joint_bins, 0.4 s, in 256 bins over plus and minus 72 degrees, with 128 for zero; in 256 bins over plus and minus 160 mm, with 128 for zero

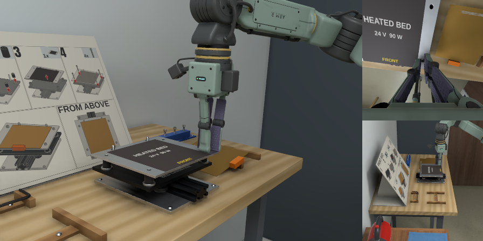R joints -8 111 -81 101 -67 94 64, 451 425 81, 0 0 -100, 73 -68 0, 7. Torso joints 584. Base. Camera -159 628 259, 95 -24 -21, -23 -97 5

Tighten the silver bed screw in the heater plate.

127 126 129 127 126 130 199 1 129 128 128 128
